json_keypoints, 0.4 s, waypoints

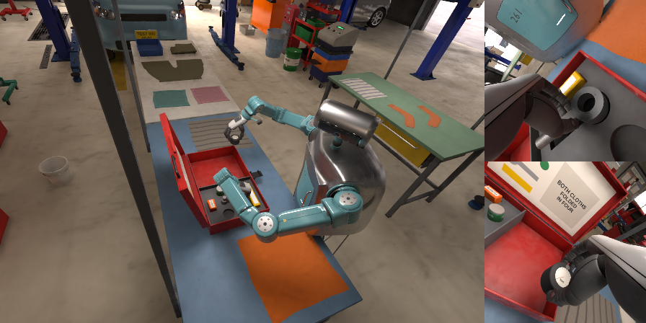R 500 -290 217, 0 0 -100, 97 26 0, 46, tips 16 12 125, 21 73 125, 4 73 125. L 445 21 84, 6 -11 -99, 91 40 1, 16, tips 16 -29 124, 22 -59 125, 4 -60 125. Base. Camera 516 758 1030, -5 -73 -68, -100 -1 9
{"right": {"points": [500.9, -290.0, 336.8, 468.3, -298.7, 216.9, 532.4, -281.6, 216.6], "thumb": [15.7, 11.7, 124.6], "index": [21.4, 73.2, 125.3], "middle": [3.6, 72.8, 125.1]}, "left": {"points": [438.7, 33.6, 203.3, 461.9, 27.9, 84.3, 428.8, 13.3, 84.0], "thumb": [15.7, -28.7, 124.2], "index": [21.6, -59.4, 125.5], "middle": [4.3, -60.3, 125.1]}, "base": [0.0, 0.0, 0.000]}

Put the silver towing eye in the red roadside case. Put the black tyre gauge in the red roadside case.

{"right": {"points": [500.5, -289.5, 337.6, 475.2, -296.4, 217.7, 524.8, -283.1, 217.5], "thumb": [17.5, 42.1, 118.5], "index": [20.4, 53.1, 120.2], "middle": [4.1, 62.0, 122.1]}, "left": {"points": [441.3, 29.3, 197.7, 454.1, 27.4, 77.9, 434.6, 18.8, 77.9], "thumb": [18.6, -56.7, 113.6], "index": [20.0, -40.4, 117.5], "middle": [4.8, -49.5, 120.1]}}
